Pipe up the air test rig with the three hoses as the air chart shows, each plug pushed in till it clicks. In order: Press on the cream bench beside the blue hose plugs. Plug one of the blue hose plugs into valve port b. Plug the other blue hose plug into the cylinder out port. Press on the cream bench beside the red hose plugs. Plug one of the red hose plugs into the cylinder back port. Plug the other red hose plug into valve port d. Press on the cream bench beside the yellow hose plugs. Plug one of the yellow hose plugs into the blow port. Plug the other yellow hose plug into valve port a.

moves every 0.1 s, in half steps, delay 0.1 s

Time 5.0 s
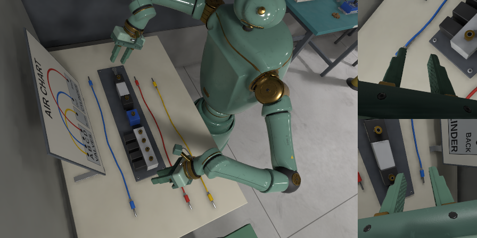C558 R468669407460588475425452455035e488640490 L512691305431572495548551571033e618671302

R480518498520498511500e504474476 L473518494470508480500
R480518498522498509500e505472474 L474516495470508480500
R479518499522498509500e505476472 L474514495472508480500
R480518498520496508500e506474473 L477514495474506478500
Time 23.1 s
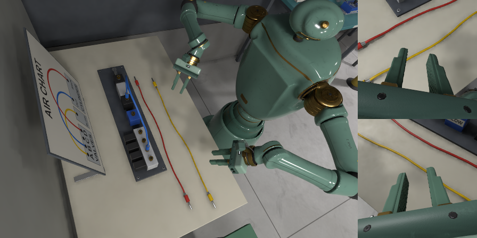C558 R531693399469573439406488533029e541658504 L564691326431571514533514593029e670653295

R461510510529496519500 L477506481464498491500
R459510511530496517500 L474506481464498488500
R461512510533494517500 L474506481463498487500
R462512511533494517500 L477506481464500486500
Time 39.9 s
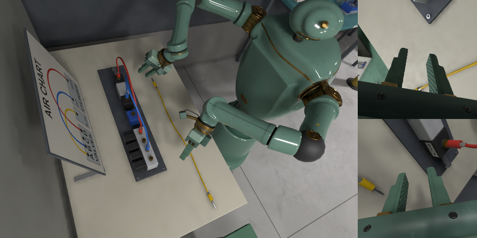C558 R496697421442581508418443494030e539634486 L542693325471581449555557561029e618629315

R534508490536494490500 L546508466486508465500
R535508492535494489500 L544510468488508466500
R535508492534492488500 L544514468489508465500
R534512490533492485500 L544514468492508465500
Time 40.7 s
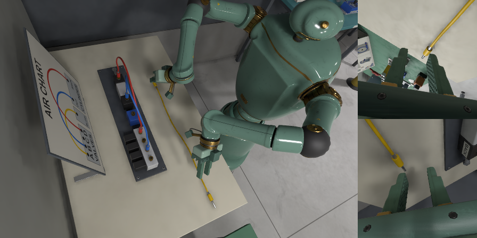C558 R510702417459580544411474462030e544630459 L561700310508579439585526545029e617625317

R524522501525496477500 L530526474503506467500
R517522505521498478500 L525524477503504470500
R510518507515498481500 L519520482504504476500e490520502
R504512507510498487500 L514516491505502483500e494522497
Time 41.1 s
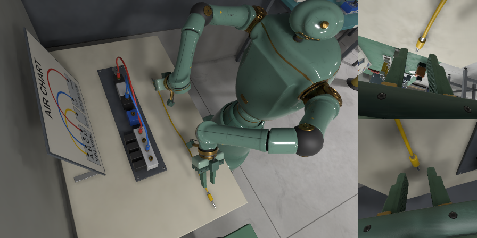C558 R514707418470578556410496458030e547633451 L566706304524577441591504542029e615628318

R502506504504498493500 L507508496503500491500
hold
R501498501500500500500
R501498501 L501500501
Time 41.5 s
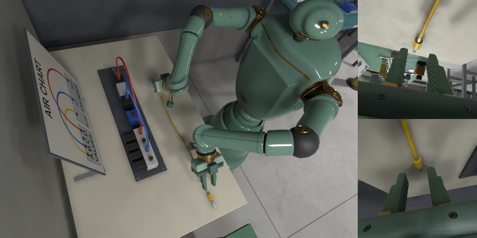C558 R514708418473577557410500457030e547634450 L567707304527577442591500542029e614630318

R500500503 L503502497
R492510514 L508510486500502500500
R485522527501502501500 L515520473
R483530536 L520532464500502500500e523530472
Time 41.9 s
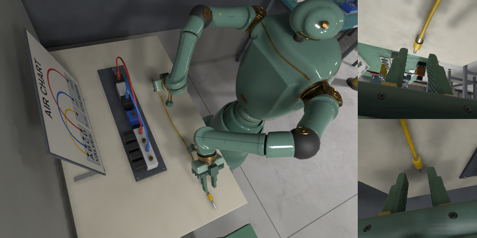C558 R512710421473577558410500457030e546635452 L568709300526577442591500541029e615631316

R484534534 L520536464500502500500e523536472
R489534523 L515534475
R495526511 L507526490
R499514504 L503512497
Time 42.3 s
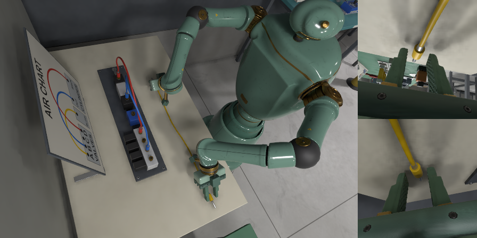C558 R510717426473577558409500458030e544640455 L571717295526577442591500541029e618638313

hold
L501500501
R501498501500500500470 L501500501500500500470
hold
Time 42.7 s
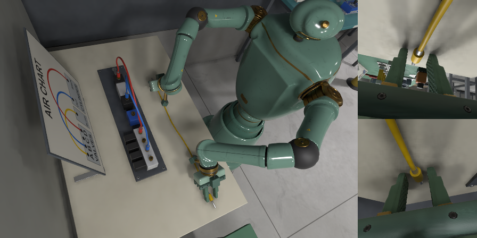C558 R510718427473577558409500458014e544640455 L571717295526577441591500540028e618638313

hold
hold
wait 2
R500484500495508506500 L499484501499494510500
R500468500488516513500 L500468503498486517500
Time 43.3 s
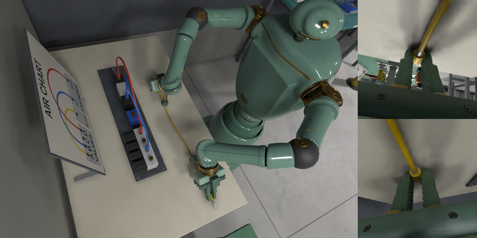C558 R509718427473577558409499458014e544639456 L571717295526577442591501541014e619637312

R501460501485518516500 L502460504496480521500
R503462500484520517500 L497460506496478524500
R499464499482522519500 L495464506497478527500
R497466497481522520500 L492464506497480527500
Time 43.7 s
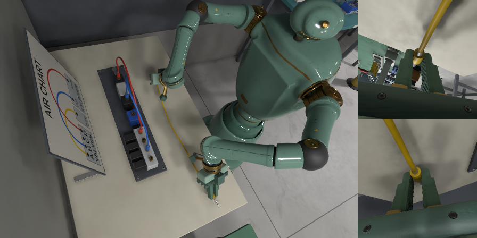C558 R509710426471580553405483473014e543634462 L570709296520580443582517554013e624633310

R496464496481520520500 L490464507495480528500
R494466495479518522500 L489464509495480528500
R493468493479516522500 L486466506495484528500
R490468493479514522500 L480466506495486531500
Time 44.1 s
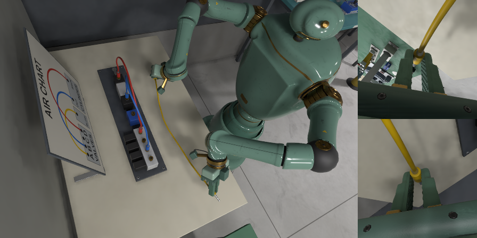C558 R508702425464582545407464492014e542630467 L568701297511582443567536565013e628630308

R488468492478512523500 L479468508497488533500
R486470489477510522500 L478470506497490533500
R483472486477508522500e495502526 L472472507498492534500
R481472485474506522500 L469472507498494534500
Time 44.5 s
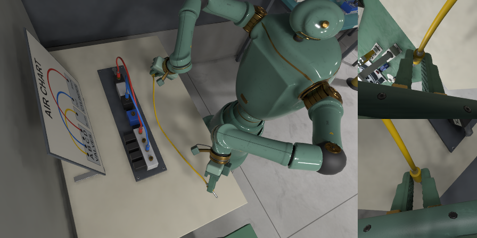C558 R505695423454582534415449507014e542628473 L563694299496581442550552569013e632630306

R478474485472506521500 L468474505501496534500
R478476482469504518500 L465476505505496535500
R477480481469500515500 L463480504507498534500
R474482478469498515500 L461480504508502535500
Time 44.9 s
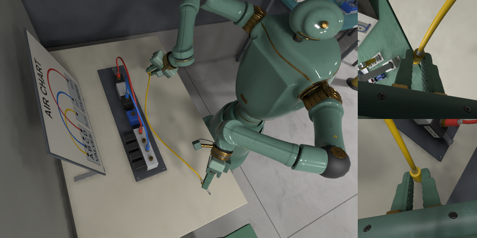C558 R500690419443580519424440523014e540629480 L555689300477579444532561572013e635632304

R471484475466498512500 L459482505511502535500
R472486474466498510500 L458488504514504532500
R474490470466496507500 L453490506515506531500
R475494463466494504500 L449492513518506531500
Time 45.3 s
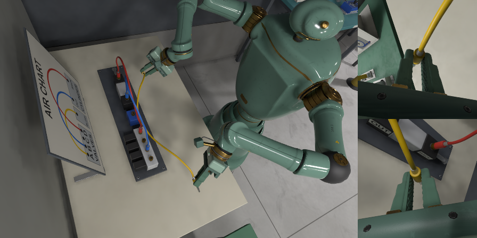C558 R493687413436577499428441537014e539635486 L545686301456576452518560578013e637637301

R483496445466492501500 L441496530521506528500
R492498427466492498500 L432500549522508526500
R500502409466490495500 L425502562523510525500
R504504402467490494500 L424502569526512522500
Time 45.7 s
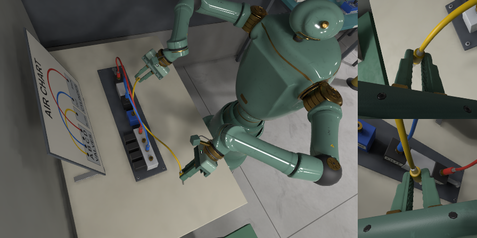C558 R490687399437574476426452548014e538643483 L531685310439572467511549586013e632643303

R506504404467490491500 L426504570528512520500
R506504409469488490500 L430506563529512519500
R502506428468486487500 L443506546530512515500
R497506448471486484500 L457506528530514512500
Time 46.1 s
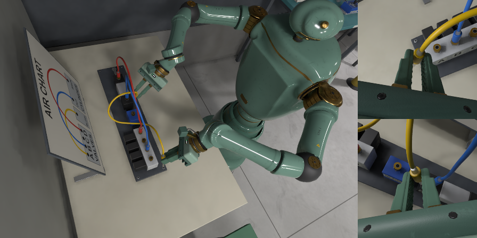C558 R490688379445570454419470551014e539652474 L516687324428569488513530594013e624651307

R491506469473486482500 L469504512531514510500
R488504483474486481500 L480504501531514508500
R490502493478486482500 L487502496528514505500
R493500496483488484500 L493500496523512505500
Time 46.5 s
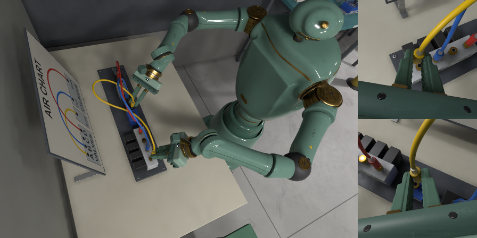C558 R488689373460566436412492547014e539659475 L509688326425565512522508597013e623656309

L499498499513506504500
R501498499497498497500
L501498501
hold
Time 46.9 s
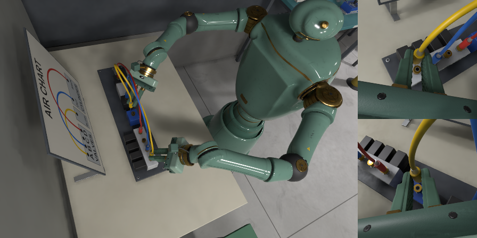C558 R487689373467564430410500543014e539660474 L509688325424562520526501597013e623658309

R501500501
hold
hold
R504500501
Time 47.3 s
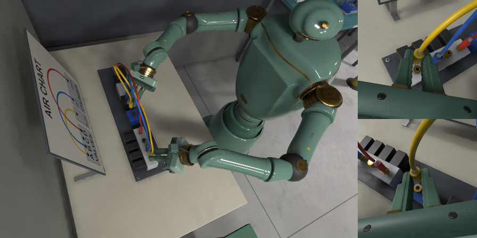C558 R487689373467564430410500543014e539660475 L509688326424562520526501597013e623658309

hold
hold
hold
hold
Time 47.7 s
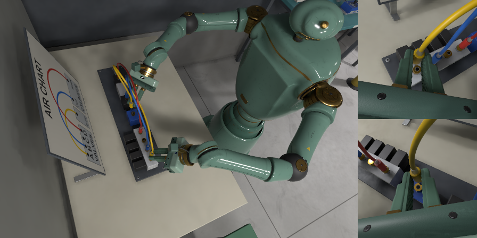C558 R487689373467564430410500543014e539660475 L509688326424562520526501597013e623658309

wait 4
R507502498 L503502508
R511506497 L505506513
R511510497 L506510511
R510512498 L505512510
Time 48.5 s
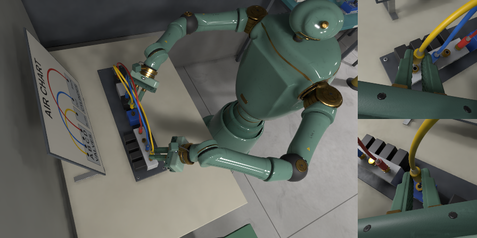C558 R488690372467564430410500543014e540661475 L509689327424562520526501597013e624659309

R506512500 L502514504
R500512500 L501514501
R500512500 L501514501
R501510501 L500510500
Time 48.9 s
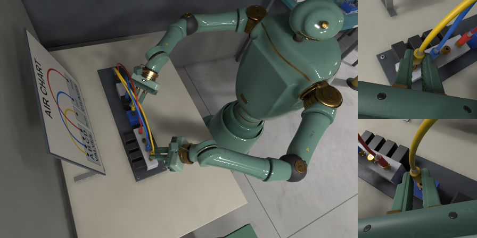C558 R489694372467564430410500543014e540663475 L509692328424562520526501597013e624661309

L500504500
hold
hold
L503498500
hold
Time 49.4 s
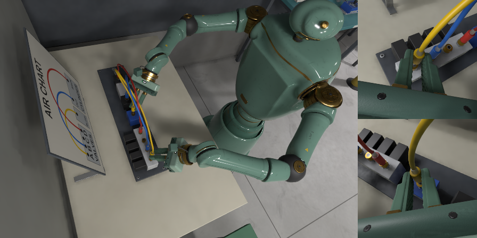C558 R489695372467564430410500543014e540663475 L509693328424562520526501597013e624661309

R501498499
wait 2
R500506500 L501508501
R500514500 L501516501
R500520500 L501520501
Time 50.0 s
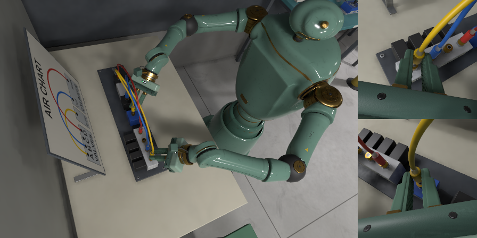C558 R489696372467564430410500543014e540664475 L509695328424562520526501597013e624662309

R500524500 L501522501500502497500
R499524499 L501526501
R499528499 L501528501
R499534499 L501534501501500496500
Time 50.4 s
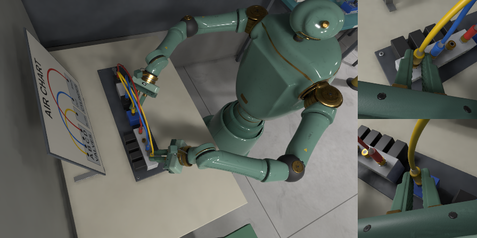C558 R489698372466563430410500543014e541666475 L509697328423561520526502596013e624664309

R499538499 L501540501
L501534501
hold
hold
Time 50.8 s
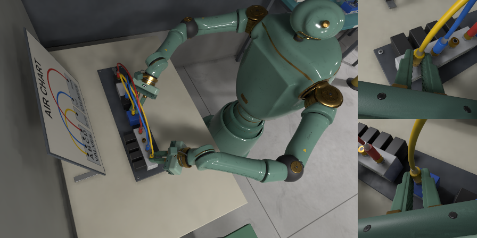C558 R489701372466562429410500543014e541667475 L509700328423561520526501597013e624665310

R499510499 L501510501
R499498499 L501498501
R499496499 L501496501
hold
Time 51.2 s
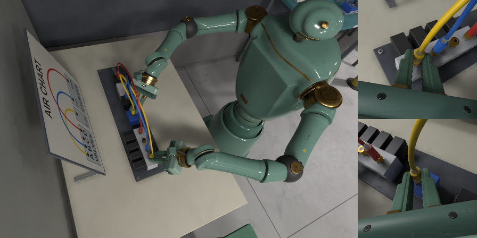C558 R489701372467564430410501543014e541666475 L509700328425563520526500596013e624664310

R500496500
hold
hold
R500496500500500500514 L503496500500500500514
R501498499500500500508 L503498500500500500508
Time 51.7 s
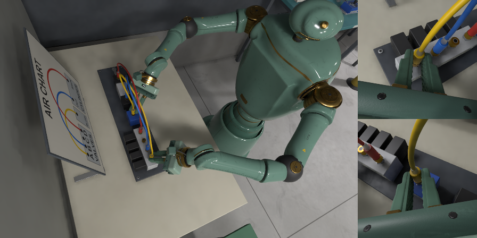C558 R489700372467564430410501543028e541666475 L509699328425563520526501596027e623664310

hold
hold
L501500501
hold
hold
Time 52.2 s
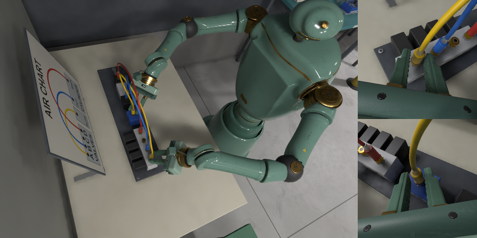C558 R489700372467564430410501543022e541666474 L510699328425563520526500596021e624664310

hold
R508488515 L516488498
R514474532 L532474492
R523462546 L551462487
R527458559 L563458485
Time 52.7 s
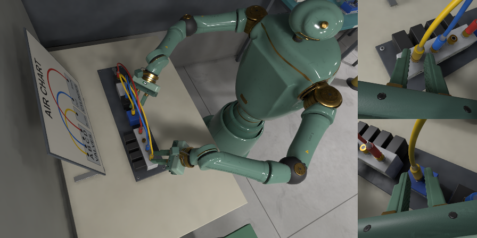C558 R491697376467564430410501543022e540664482 L514696327425563520526501597021e630661305

R529458566 L570456484
R530458570 L574456482
R532460571 L576460481
R532464571 L574464479
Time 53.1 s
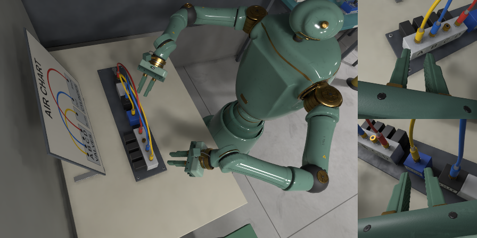C558 R497688391467564430410500544022e541660499 L530687322425563519526501597021e645657298

R526472557 L560472483
R518480539 L544482489
R508490521 L522492494
hold
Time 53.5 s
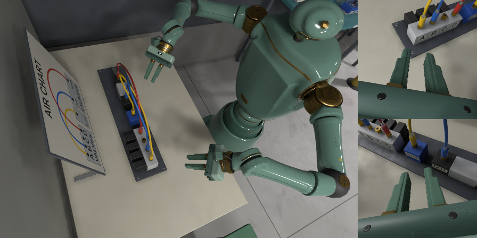C558 R502682402467564431410500543022e543658509 L541682318425563520526501597021e655655296

hold
hold
hold
hold
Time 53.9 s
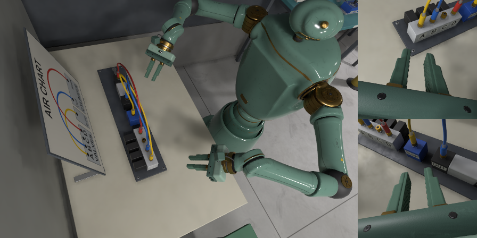C558 R502682402467564431410501543022e543658508 L542681318425563520526501596021e655655296

hold
hold
hold
hold
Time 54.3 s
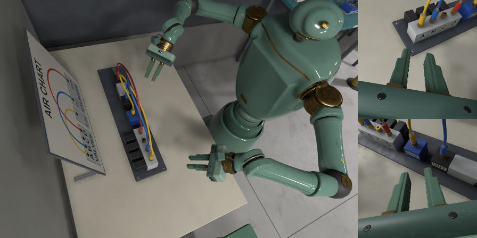C558 R502682402467564431410501543022e543658508 L541681318425563520526501596021e655655296

hold
hold
hold
hold
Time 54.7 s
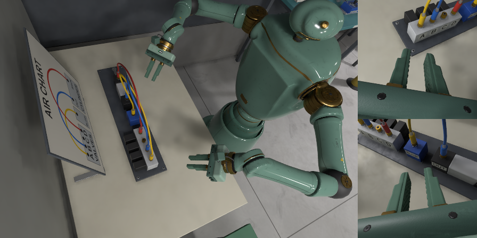C558 R502682402467564431410501543022e543658508 L541681318425563520526501596021e655655296

done
